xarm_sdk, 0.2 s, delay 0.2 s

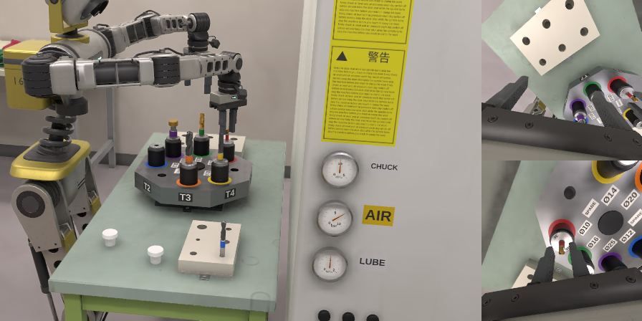R 472 137 183, 0 0 -100, -68 -73 0, 26. L 346 316 266, 0 0 -100, 68 -73 0, 110. Base. Camera 668 -1637 767, -8 93 -36, 99 10 5
right.set_servo_cartesian([471.7, 136.9, 182.7, 180.0, -0.2, -43.1])
right.set_gripper_position(200)
left.set_servo_cartesian([345.6, 316.1, 266.3, 180.0, -0.1, 42.8])
left.set_gripper_position(849)
base.move(0.0, 0.0, 0.0)

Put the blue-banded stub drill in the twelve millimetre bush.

right.set_servo_cartesian([477.7, 86.1, 243.1, 180.0, -0.1, -43.0])
